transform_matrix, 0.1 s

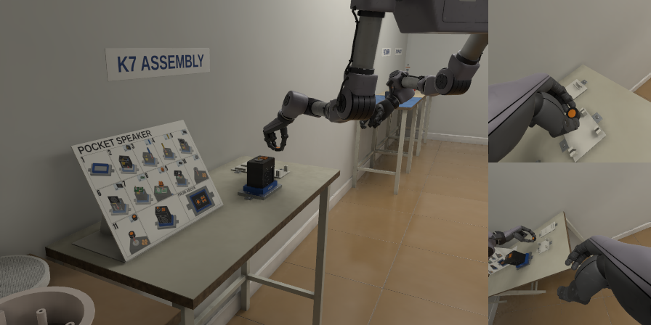R 475 -77 193, -66 63 -41, 75 48 -46, 43, tips 15 18 124, 23 76 126, 5 76 125, -11 40 66, -27 37 59. L 488 319 110, 10 -14 -98, -83 -56 -1, 19, tips 15 -28 124, 22 -63 126, 5 -62 125, -12 -42 57, -28 -39 52. Base. Camera -999 869 491, 93 -26 -27, -27 -96 0
right matrix: 0.091 0.745 -0.660 0.475 0.608 0.484 0.630 -0.077 0.789 -0.459 -0.409 0.193; gripper: 0.043; thumb: 0.015 0.018 0.124; index: 0.023 0.076 0.126; middle: 0.005 0.076 0.125; ring: -0.011 0.040 0.066; little: -0.027 0.037 0.059
left matrix: 0.555 -0.825 0.104 0.488 -0.813 -0.564 -0.143 0.319 0.177 -0.005 -0.984 0.110; gripper: 0.019; thumb: 0.015 -0.028 0.124; index: 0.022 -0.063 0.126; middle: 0.005 -0.062 0.125; ring: -0.012 -0.042 0.057; little: -0.028 -0.039 0.052
base: 0.000 0.000 0.000

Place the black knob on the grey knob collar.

right matrix: 0.091 0.746 -0.660 0.475 0.608 0.483 0.630 -0.077 0.789 -0.458 -0.409 0.193; thumb: 0.015 0.017 0.124; little: -0.027 0.037 0.060
left matrix: 0.591 -0.800 0.102 0.445 -0.788 -0.600 -0.136 0.349 0.170 0.001 -0.985 0.136; gripper: 0.004; thumb: 0.017 -0.046 0.119; index: 0.021 -0.051 0.122; middle: 0.005 -0.056 0.122; little: -0.027 -0.040 0.051
